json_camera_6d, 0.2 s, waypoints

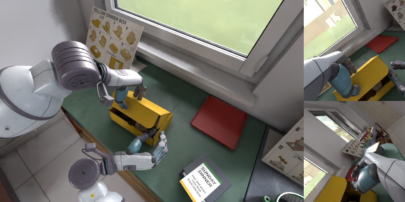R 17 123 524, 51 -57 65, 86 42 -30, 12, tips 20 42 153, 30 75 154, 6 75 154. L -76 -2 539, -1 59 81, -68 59 -43, 44, tips 21 -26 153, 30 -90 154, 6 -91 154. Base. Camera 1347, 6 -65 -76
{"right": {"position": [0.017, 0.123, 0.524], "rotation": [0.105, -0.707, -0.700, 0.856, 0.422, -0.298], "gripper": 0.012, "thumb": [0.020, 0.042, 0.153], "index": [0.030, 0.075, 0.154], "middle": [0.006, 0.075, 0.154]}, "left": {"position": [-0.076, -0.002, 0.539], "rotation": [0.730, 0.557, -0.397, -0.683, 0.588, -0.433], "gripper": 0.044, "thumb": [0.021, -0.026, 0.153], "index": [0.030, -0.090, 0.154], "middle": [0.006, -0.091, 0.154]}, "base": [0.000, 0.000, 0.000]}

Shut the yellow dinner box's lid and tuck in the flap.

{"right": {"position": [0.041, 0.139, 0.508], "rotation": [0.065, -0.779, -0.624, 0.879, 0.341, -0.334], "gripper": 0.024, "thumb": [0.021, 0.036, 0.153], "index": [0.030, 0.081, 0.154], "middle": [0.006, 0.080, 0.155]}, "left": {"position": [-0.075, -0.001, 0.542], "rotation": [0.730, 0.557, -0.396, -0.683, 0.589, -0.431], "gripper": 0.041, "thumb": [0.021, -0.029, 0.152], "index": [0.030, -0.090, 0.154], "middle": [0.006, -0.091, 0.154]}, "base": [0.000, 0.000, 0.000]}
